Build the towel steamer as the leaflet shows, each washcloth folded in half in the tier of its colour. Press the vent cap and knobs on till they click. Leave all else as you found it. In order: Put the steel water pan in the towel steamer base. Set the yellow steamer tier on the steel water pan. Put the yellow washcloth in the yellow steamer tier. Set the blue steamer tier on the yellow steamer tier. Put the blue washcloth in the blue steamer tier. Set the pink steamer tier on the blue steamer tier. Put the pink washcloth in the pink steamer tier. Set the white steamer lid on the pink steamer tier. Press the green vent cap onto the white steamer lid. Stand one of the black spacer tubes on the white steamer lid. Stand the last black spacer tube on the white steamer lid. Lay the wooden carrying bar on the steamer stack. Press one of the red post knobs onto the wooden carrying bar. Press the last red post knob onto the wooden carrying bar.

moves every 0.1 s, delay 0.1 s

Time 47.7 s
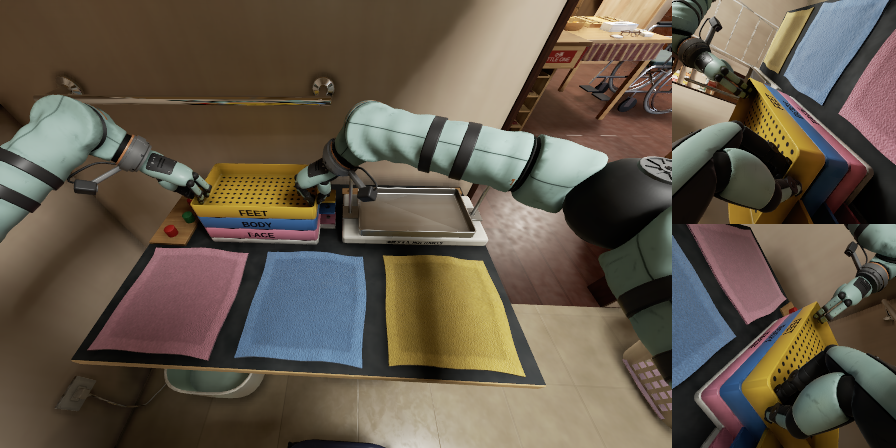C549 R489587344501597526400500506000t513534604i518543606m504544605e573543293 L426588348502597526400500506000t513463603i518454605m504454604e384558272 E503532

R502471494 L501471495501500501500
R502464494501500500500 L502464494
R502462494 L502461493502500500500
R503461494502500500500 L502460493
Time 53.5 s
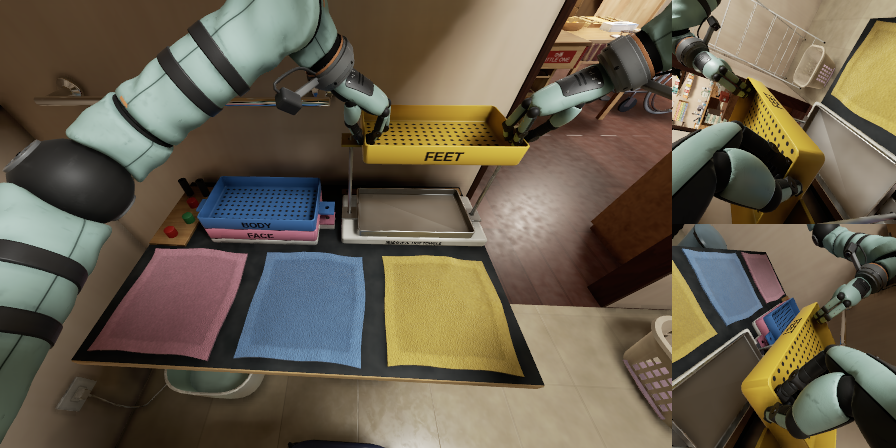C549 R575554342500596530400498505000t513534604i518543606m504544605e617532263 L512554345500595530400498505000t513464603i518455605m505454604e432539300 E503532

R499503498 L498503498
hold
hold
hold
R499502499m500489494 L499503499
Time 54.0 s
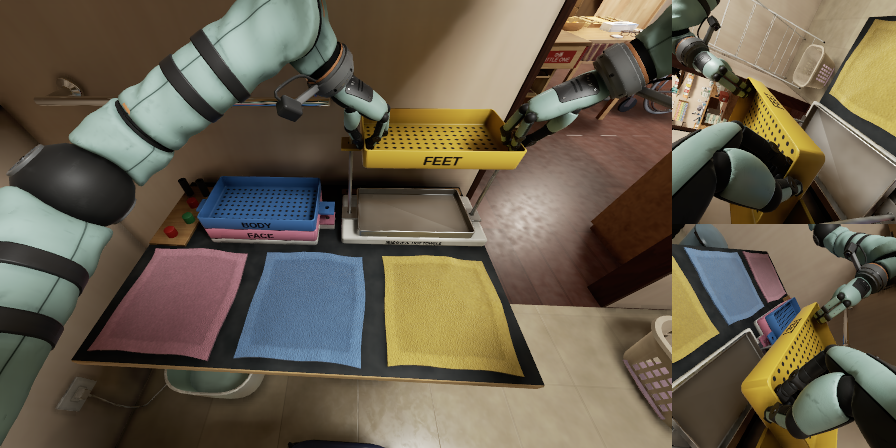C549 R575556342500596529400498505000t513534604i518543606m504544605e618532263 L512556345500595530400498504000t513464603i518455605m505454604e431541300 E503532

R499508499 L499508499
R499514499 L498514498
R499518499 L498518498
R499520499 L499520499
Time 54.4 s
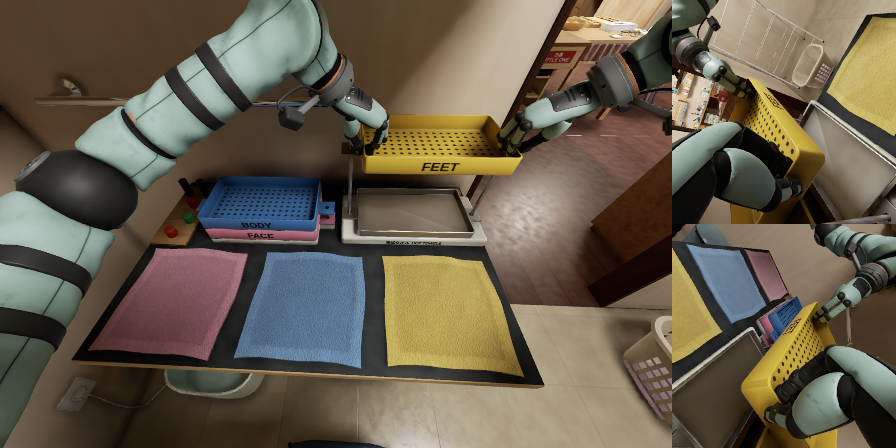C549 R575560342500596530400498505000t513534604i518543606m504544605e618534263 L512560345500595530400498505000t514464603i518455605m505454604e431543300 E503532

R499521499 L499521499
R499521498e501507500 L499521499
R499520498 L498521499
R499520499 L498520498
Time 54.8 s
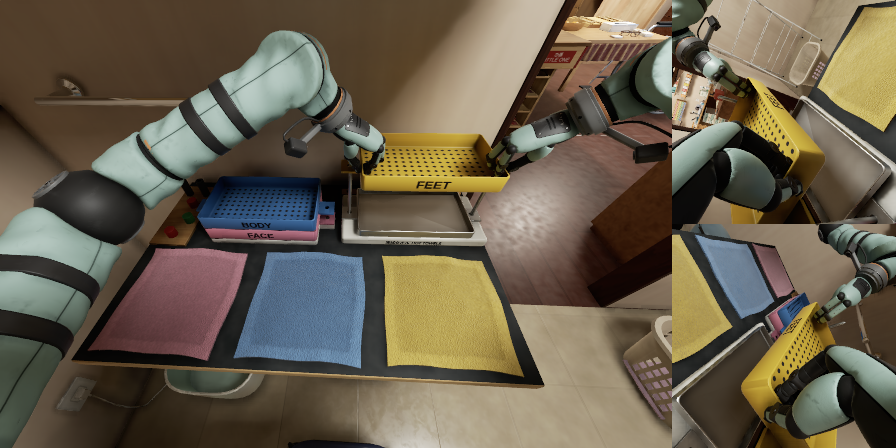C549 R575570342500596529400498505000t513534604i518543606m504544605e620538262 L512569345500595530400498504000t514464603i518455605m505454604e429549300 E503532

R499520499 L498520498
R499520499 L499521499
R499520499 L498521499
R499520499 L498520499
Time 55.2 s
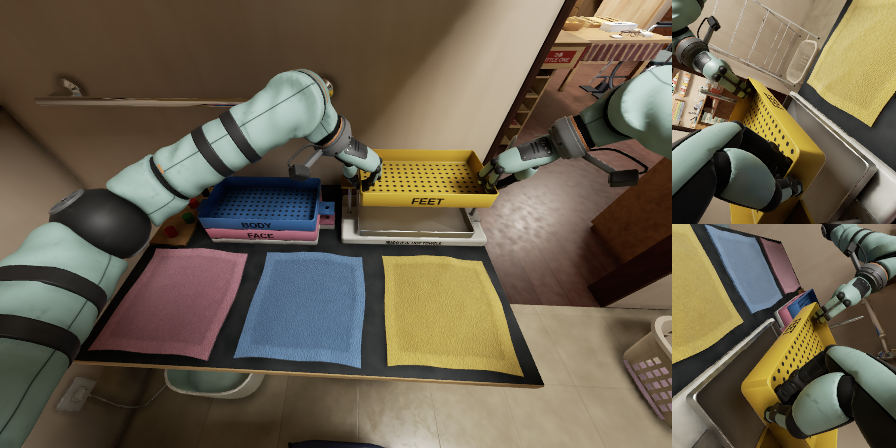C549 R575580342500596530400498505000t513534604i518543606m504544605e620542261 L512579345500595530400498504000t514464603i519455605m505454604e428556299 E503532

R499520499 L499520498
R499520499 L499521499
R499519499 L498520499
R499515499 L498515499
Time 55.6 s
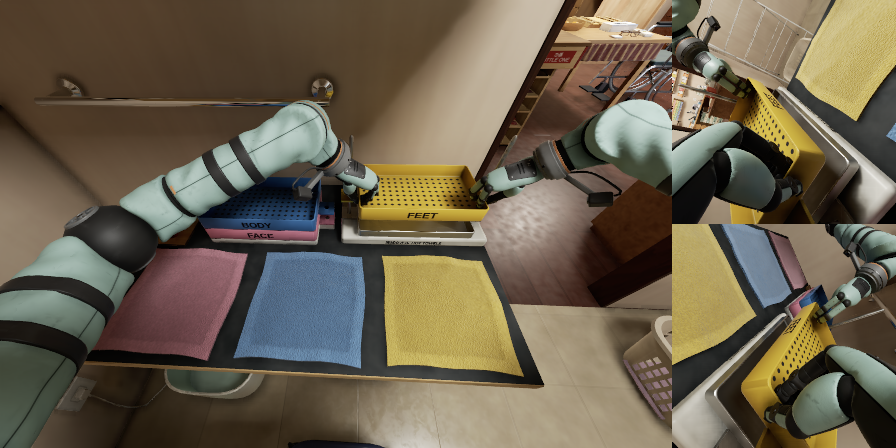C549 R575589342500596529400498505000t513534604i518543606m504544605e621546261 L512589345500595530400498504000t514464603i519455605m505454604e428562298 E503532

R499511498 L498511499
R499504499 L498505499
R499500499
hold
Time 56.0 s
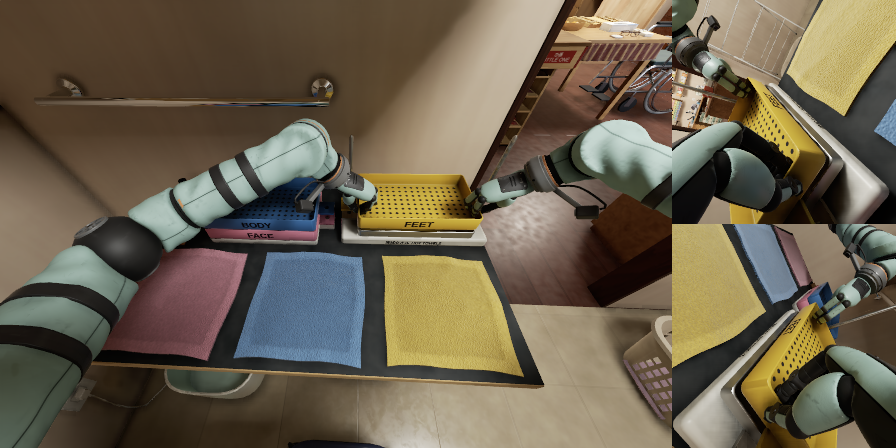C549 R575595342500596530400498505000t513534604i518543606m504544605e620549261 L511595345500595530400498505000t514464603i519455605m505454604e427565297 E503532

hold
R499499499 L498499499
R499501499 L499500499
R499502499 L499502499
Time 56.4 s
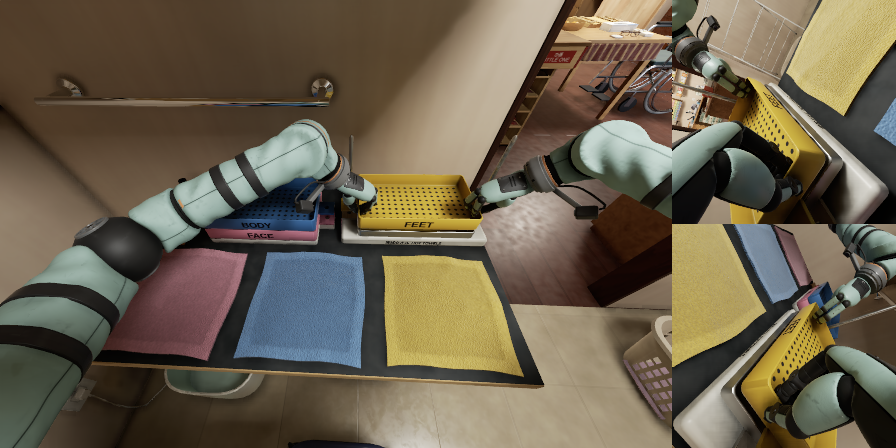C549 R575595342500596530400498505000t513534604i518543606m504544605e620549261 L511595345500595530400498505000t514464603i519455605m505454604e427565297 E503532

R499502499 L498502499
R499502499 L498502499
R499502499e498500503 L499502498
R499503499 L499503498
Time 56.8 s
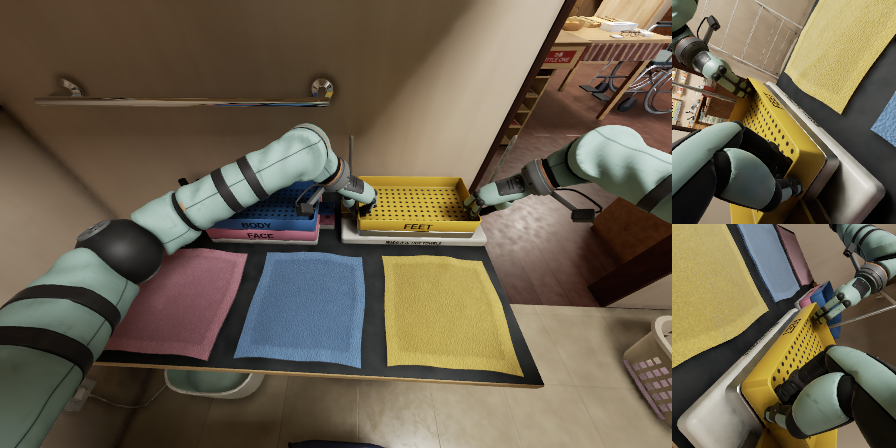C549 R575597342500596530400498505000t513534604i518543606m504544605e620550261 L511597345500595530400498504000t514464603i519455605m505454604e427566297 E503532

R500505499 L498503499
R499498499 L499498499
hold
hold
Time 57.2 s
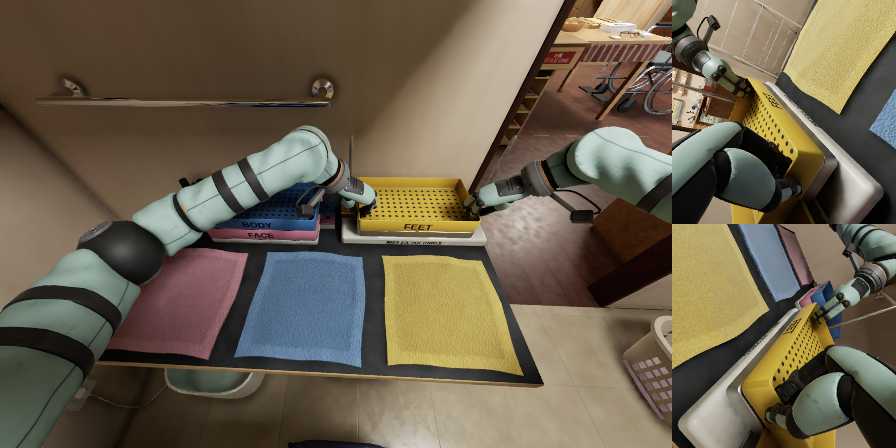C549 R575597342500595530400498505000t513534604i518543605m504544605e621549262 L512597345500595530400498504000t513464603i518455605m505454604e428567298 E503532

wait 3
R499499499t504525487i498481490m500492496 L498499499t504477488i497519491m499508497
Rt501508497i499494498m500498499 Lt501493497i499506498m500502499
Rt500499500i500501500m500501500 Lt500501500i500499500m500499500
Rt500499500i500501500m500501500 Lt500501500
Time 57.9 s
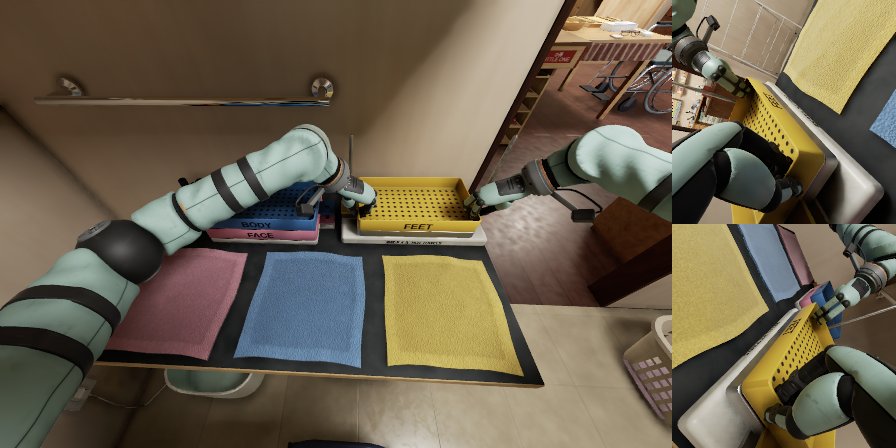C549 R575597342500596530400498505000t513533604i518544606m504544605e620549261 L512597345500595530400498504000t513465604i519454606m504453605e427566297 E503532

Rt500498500i500502500m500502500 Lt500502500i500498500m501498500
Rt500498500m500502500 Lt500502500m501498500
Rt501494500i500508499m500507500 Lt500507500i500495499m500494500
Rt500494500i500508499 Li499495499m499494500
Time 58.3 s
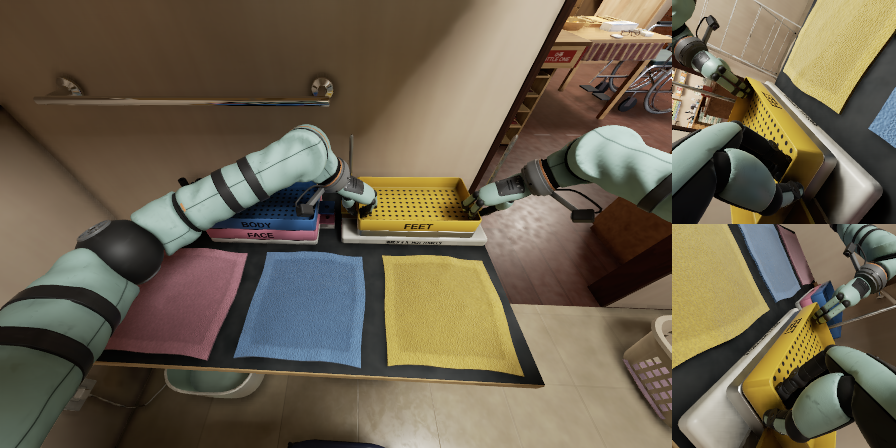C549 R575597342500596530400498505003t512530604i517546606m504547605e620549261 L511597345499595530400498504003t513467604i519451606m505451605e427566297 E503532

Rt500496500i500507499 Lm498496500
Ri500503500 Lt500503500i499498500m499500500
Lt500502501
hold
hold
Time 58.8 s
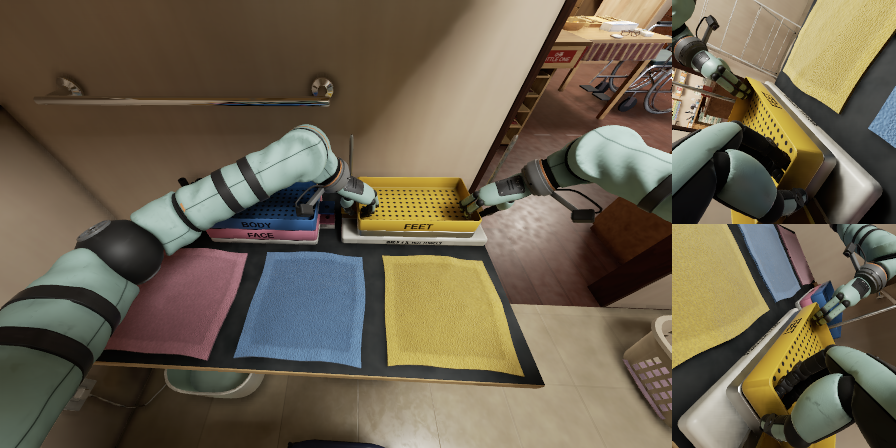C549 R575597342500596530400498505014t513526604i518553605m504552605e621549261 L511597345499595530400498504014t513474604i518447605m504447605e427566297 E503532

hold
R499497499t500499500i500501500m500502500 L499497499t500501500m499499500
R499490498500501500500t500494500i500507500m500507500 L499490498t500507500i500494501m499493501
R499482496500502500500t500488500i500512500m500512500 L499482496499500499500t500512500i500488501m500488501
R498476490499505500500i500511500m500511500 L500477491498497498500t500512500i500488500m500488500
R498475485497509501500 L502477485497493497500
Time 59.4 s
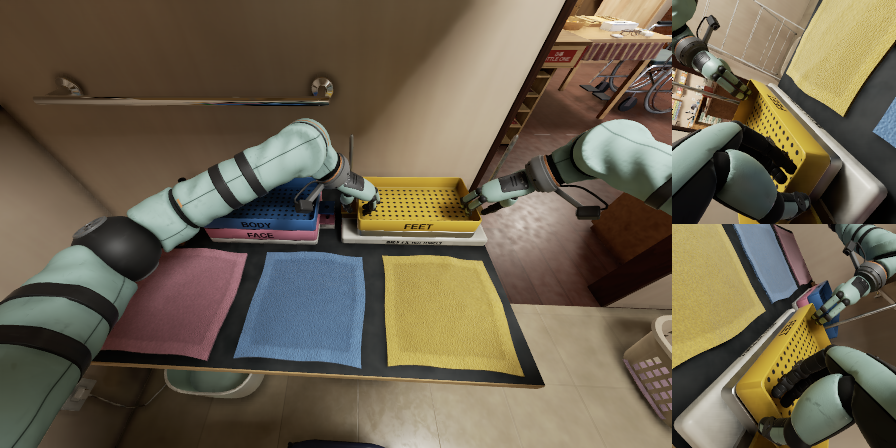C549 R575594341500596530400498506024t513521604i518558605m504558605e621547260 L511594344500596529400499505024t513479605i518442606m503442605e427564297 E503532

R498484480496512502500 L503484480496489496500m500497500
R498493477496514504500 L504492478496486496500i500499500
R498497476496515504500 L504497477496485496500
R498498477495516504500 L504498477495484496500
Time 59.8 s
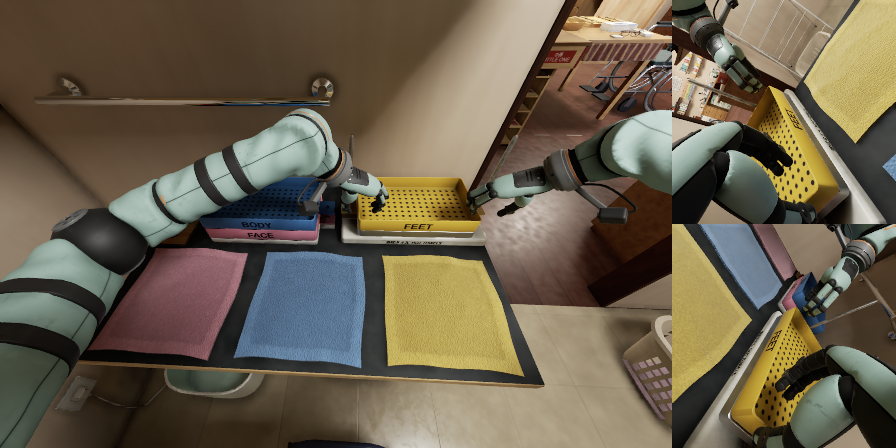C549 R574587334502597525403496523039t512514604i518565605m504565605e626541253 L513587337501597525401503489040t513487605i518434605m503434605e424561298 E503532

R497499478496516504500 L505499478495484496500
R497500479496516504500 L506500479496484497500
R498503481496516503500 L506503481496484498500
R499505482497516502500 L506505482496484498500
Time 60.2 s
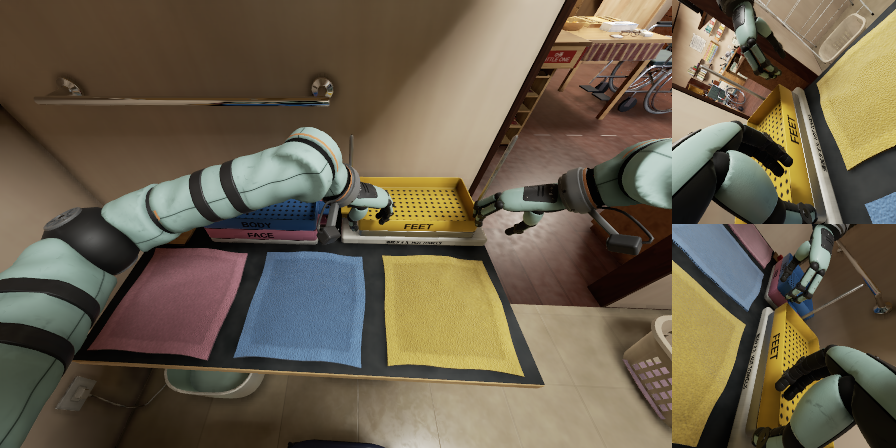C549 R573587324501598518412493547039t512514604i518565605m504565605e629536243 L515587327500598519407507465040t513487605i518434605m503435606e423561298 E503532

R498507484497516502500 L506507484497484498500
R498508485497516502500 L507508485497484498500
R498508485497516501500 L507508485497485498500
R498508485497517501500 L507508485498485499500
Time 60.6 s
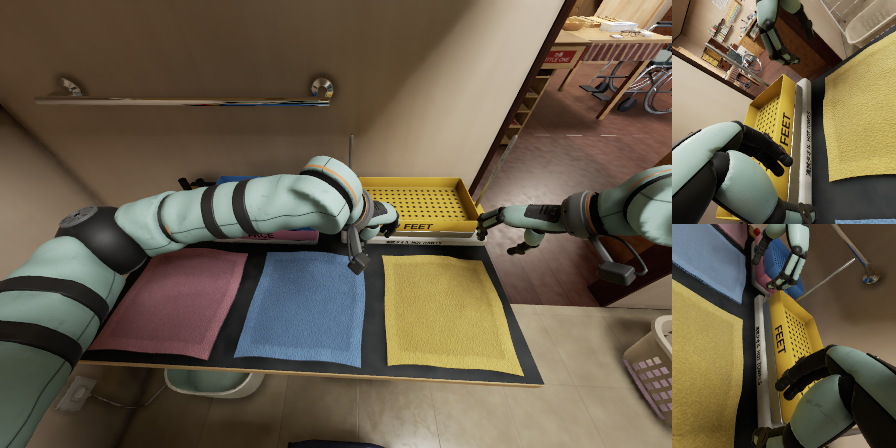C549 R573591317502599513426493567039t512514604i518565605m504565605e630533237 L518591320499599513418507443040t513487605i518434605m503435606e426561298 E503532

R497508486497517502500 L507508485498484499500
R498508486498517502500 L507508486497484499500
R498509485498517502500 L507509485497484498500
R498509485497516502500 L507508485497484498500
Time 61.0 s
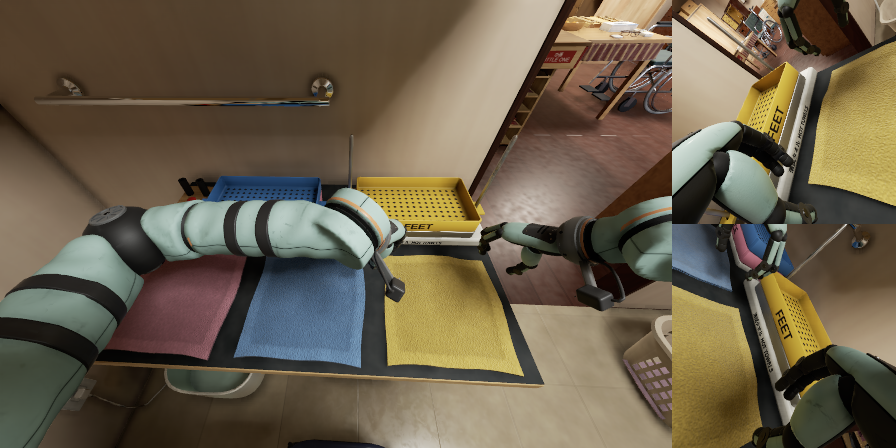C549 R573595311503600509446494584039t512514604i518565605m504565605e631532234 L522595314498600509434506425040t513487605i518434605m503435606e433562299 E503532

R498508485497516501500 L506508485497484499500
R498508486497517501500 L506508485497484499500
R498508486497517502500 L507508486498484499500
R498509485498517502500 L507509486498484499500
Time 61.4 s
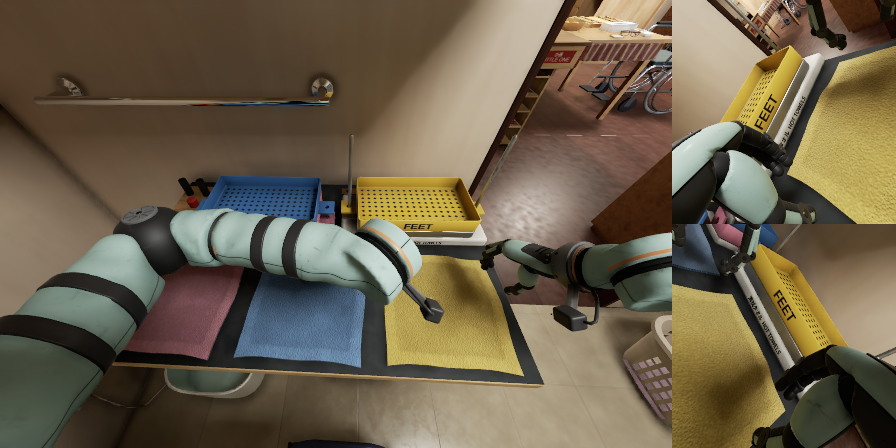C549 R572600304502600503472497596039t512514604i518565605m504565605e631533233 L525600307498600504457503410040t513487605i518434605m503435606e444563300 E503532

R498512485498516501500 L506512485497485498500
R498515486498514501500 L505515485497487498500
R498516490498509501500e499508509 L503517489498492499500
R498516494 L500516494
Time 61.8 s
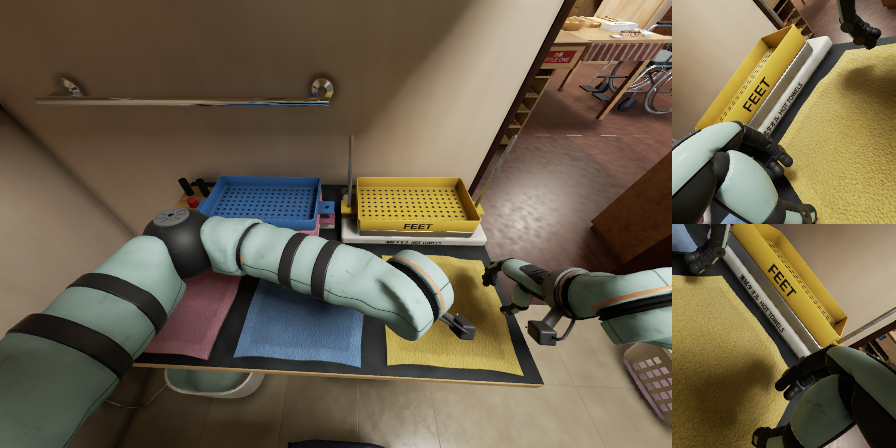C549 R571606298500600501492499600039t512514604i518565605m504565605e631536235 L528606302500600500475500403040t513487605i518434605m503435606e450564299 E503532

R498509497500500500500 L499509497
R499502498 L499502498
hold
hold
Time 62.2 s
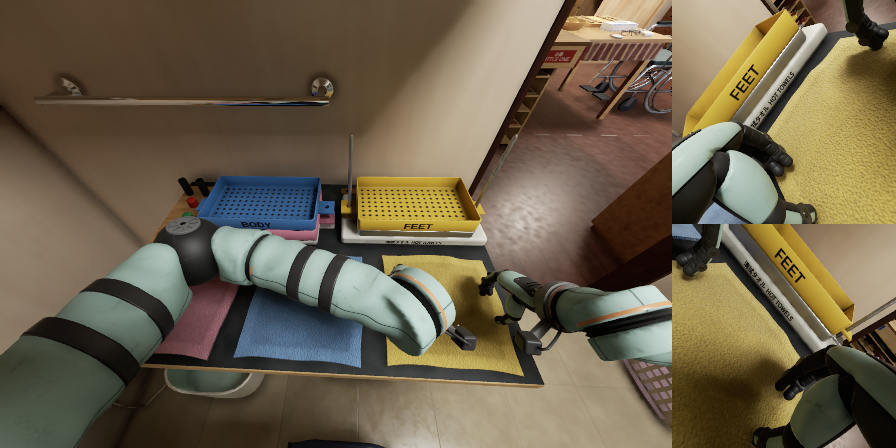C549 R571611297499600500495500600039t512514604i518565605m504565605e631538236 L528611300500600500478500403040t513487605i518434605m503435606e451567298 E503532

hold
R499501499 L499501499
R499503499 L499503499
R499503499 L499503499
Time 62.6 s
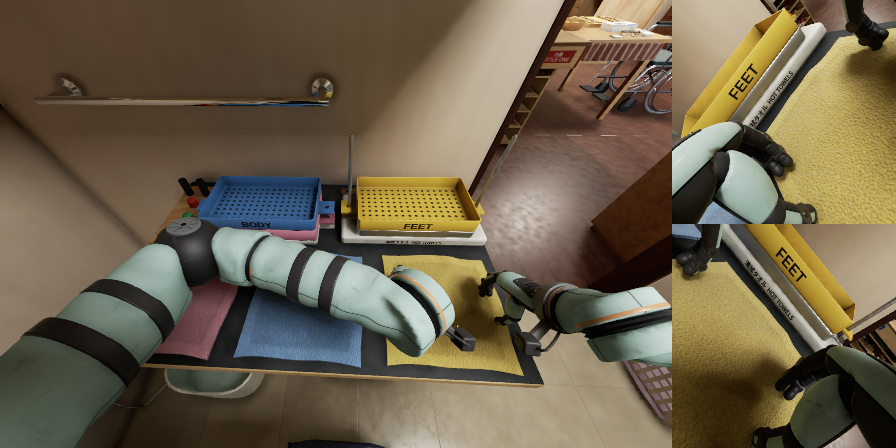C549 R571611297499600500494500600039t512514604i518565605m504565605e631538236 L528611300500600499478499403040t513487605i518434605m503435606e451567298 E503532

L499501499
R499499500
R499499500 L499499499
L499500499
